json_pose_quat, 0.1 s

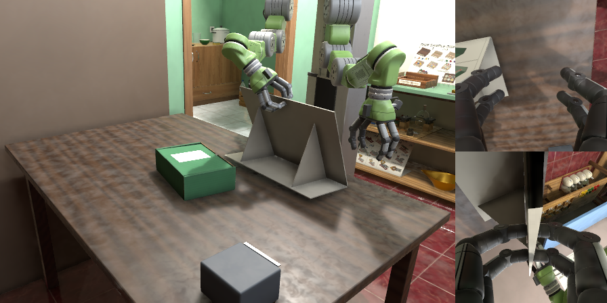R 380 311 250, -51 47 -72, -86 -20 47, 0, tips 18 -10 129, 18 5 129, -18 4 129, -18 -10 129. L 282 600 181, 0 0 -100, 0 100 0, 76, tips 19 46 146, 18 -46 146, -18 -46 146, -18 46 147. Base. Camera 1103 1304 544, -43 -83 -35, -89 45 2
{"right": {"position": [0.380, 0.311, 0.250], "rotation": [0.001, -0.680, 0.631, 0.374], "gripper": 0.000, "thumb": [0.018, -0.010, 0.129], "index": [0.018, 0.005, 0.129], "middle": [-0.018, 0.004, 0.129], "ring": [-0.018, -0.010, 0.129]}, "left": {"position": [0.282, 0.600, 0.181], "rotation": [0.001, 0.002, -1.000, 0.000], "gripper": 0.076, "thumb": [0.019, 0.046, 0.146], "index": [0.018, -0.046, 0.146], "middle": [-0.018, -0.046, 0.146], "ring": [-0.018, 0.046, 0.147]}, "base": [0.000, 0.000, 0.000]}

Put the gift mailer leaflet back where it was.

{"right": {"position": [0.381, 0.311, 0.237], "rotation": [0.001, -0.679, 0.632, 0.373], "thumb": [0.018, 0.005, 0.118], "index": [0.018, -0.017, 0.112], "middle": [-0.018, -0.017, 0.111], "ring": [-0.018, 0.013, 0.112]}, "left": {"position": [0.281, 0.601, 0.181], "middle": [-0.018, -0.047, 0.146], "ring": [-0.018, 0.046, 0.146]}}
